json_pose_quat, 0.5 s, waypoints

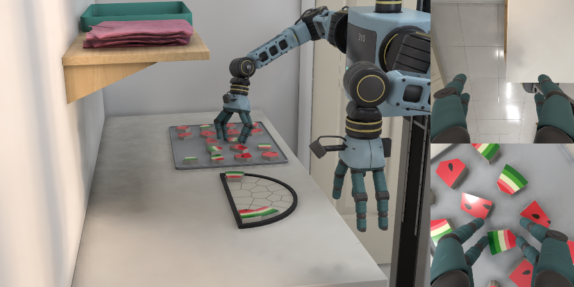R 381 -364 28, 20 28 -94, 82 -58 0, 57, tips 19 -37 131, 19 36 131, -19 31 133, -19 -31 133. L 281 479 162, 0 0 -100, 0 -100 0, 112, tips 19 66 131, 19 -66 131, -19 -66 131, -19 66 131. Base. Camera 637 1389 602, -11 -94 -32, -99 12 -2
{"right": {"position": [0.381, -0.364, 0.028], "rotation": [0.081, -0.874, -0.453, -0.155], "gripper": 0.057, "thumb": [0.019, -0.037, 0.131], "index": [0.019, 0.036, 0.131], "middle": [-0.019, 0.031, 0.133], "ring": [-0.019, -0.031, 0.133]}, "left": {"position": [0.281, 0.479, 0.162], "rotation": [0.000, 1.000, 0.000, -0.001], "gripper": 0.112, "thumb": [0.019, 0.066, 0.131], "index": [0.019, -0.066, 0.131], "middle": [-0.019, -0.066, 0.131], "ring": [-0.019, 0.066, 0.131]}, "base": [0.000, 0.000, 0.000]}

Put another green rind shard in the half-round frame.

{"right": {"position": [0.380, -0.338, 0.067], "rotation": [0.079, -0.878, -0.446, -0.155], "middle": [-0.019, 0.014, 0.129], "ring": [-0.019, -0.015, 0.130]}}
